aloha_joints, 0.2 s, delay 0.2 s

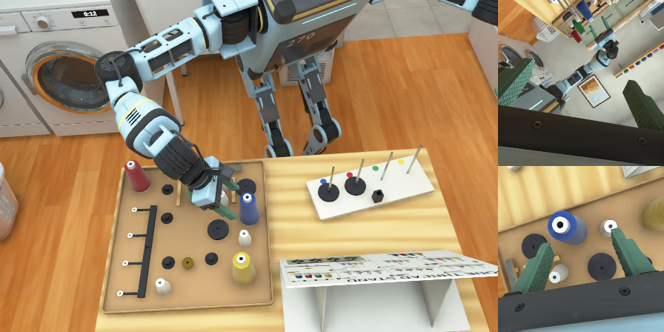R joints 109 86 -79 98 -68 72 -52, 479 -455 135, 24 43 -87, 87 -49 0, 70. L joints 116 28 -57 41 135 -104 51, 616 184 317, -27 -89 -38, 50 -46 73, 110. Torso joints 383. Base. Camera 954 -587 1008, -52 20 -83, 44 89 -6
[2.020, 0.485, -1.002, 0.718, 2.353, -1.819, 0.897, 1.00, 1.898, 1.497, -1.379, 1.717, -1.184, 1.256, -0.901, 0.64, 0.383, 0.000, 0.000, 0.000]

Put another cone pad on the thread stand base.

[2.020, 0.485, -1.002, 0.718, 2.354, -1.819, 0.897, 1.00, 1.797, 1.433, -1.403, 1.439, -1.086, 1.356, -1.402, 0.64, 0.383, 0.000, 0.000, 0.000]
